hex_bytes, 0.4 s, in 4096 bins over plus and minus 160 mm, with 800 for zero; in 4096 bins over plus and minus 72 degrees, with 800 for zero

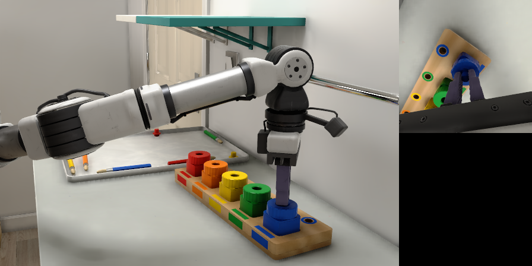R 147 309 735, 1 100 -1, -27 0 -96, 13. Base. Camera 402, 0 26 97, 100 -1 0

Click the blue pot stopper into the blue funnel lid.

7FD802861800800800EC4800800800
